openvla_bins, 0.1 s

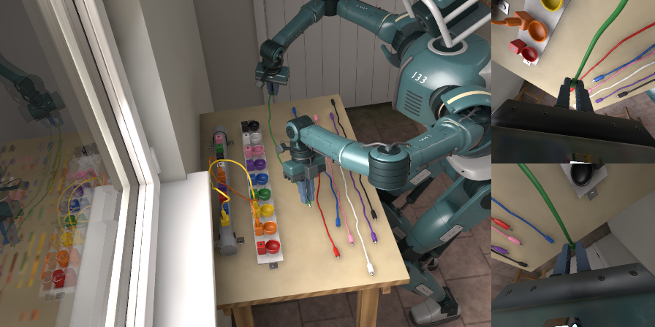R 99 -260 1862, 7 50 86, -95 -22 20, 12. L 173 96 1458, 14 90 41, 87 -31 38, 12. Base. Camera 1182, -11 -73 -67

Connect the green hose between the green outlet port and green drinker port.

121 129 123 118 132 137 0 124 126 126 137 117 126 0 128 128 128
